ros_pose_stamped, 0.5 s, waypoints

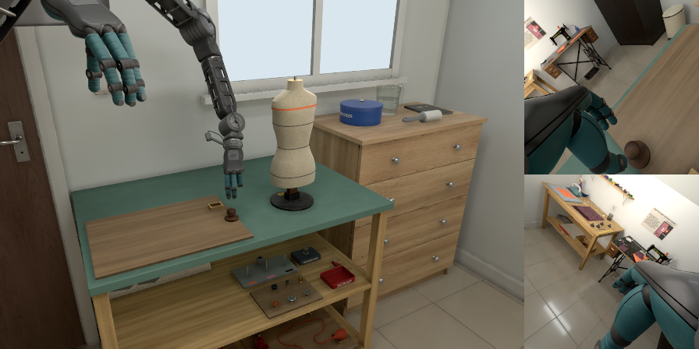R 456 -233 553, 2 7 -100, 97 -25 0, 96, tips 15 -12 123, 21 106 124, 4 106 125, -13 107 122. L 269 364 110, 0 0 -100, -56 83 0, 47, tips 15 -16 124, 24 -78 125, 6 -78 125, -10 -40 66. Base. Camera 896 -635 649, -42 82 -38, 89 45 -1
right_pose: {position: {x: 0.4555, y: -0.2326, z: 0.5530}, orientation: {x: -0.792, y: -0.610, z: -0.028, w: 0.020}}
right_gripper: {position: 0.0960}
right_thumb: {thumb_x: 0.0149, thumb_y: -0.0120, thumb_z: 0.1231}
right_index: {index_x: 0.0211, index_y: 0.1056, index_z: 0.1242}
right_middle: {middle_x: 0.0040, middle_y: 0.1063, middle_z: 0.1253}
right_ring: {ring_x: -0.0125, ring_y: 0.1067, ring_z: 0.1216}
left_pose: {position: {x: 0.2691, y: 0.3642, z: 0.1105}, orientation: {x: -0.290, y: 0.957, z: 0.002, w: 0.001}}
left_gripper: {position: 0.0474}
left_thumb: {thumb_x: 0.0150, thumb_y: -0.0156, thumb_z: 0.1242}
left_index: {index_x: 0.0237, index_y: -0.0779, index_z: 0.1254}
left_middle: {middle_x: 0.0059, middle_y: -0.0781, middle_z: 0.1251}
left_ring: {ring_x: -0.0103, ring_y: -0.0400, ring_z: 0.0662}
base: {forward: 0.0000, left: 0.0000, turn_left: 0.000}

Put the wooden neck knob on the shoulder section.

right_pose: {position: {x: 0.4555, y: -0.2324, z: 0.5529}, orientation: {x: -0.791, y: -0.610, z: -0.029, w: 0.021}}
left_pose: {position: {x: 0.2693, y: 0.3624, z: 0.0689}, orientation: {x: -0.290, y: 0.957, z: 0.001, w: 0.002}}
left_gripper: {position: 0.0479}
left_thumb: {thumb_x: 0.0151, thumb_y: -0.0153, thumb_z: 0.1243}
left_index: {index_x: 0.0238, index_y: -0.0772, index_z: 0.1255}
left_middle: {middle_x: 0.0059, middle_y: -0.0774, middle_z: 0.1252}
left_ring: {ring_x: -0.0103, ring_y: -0.0401, ring_z: 0.0654}
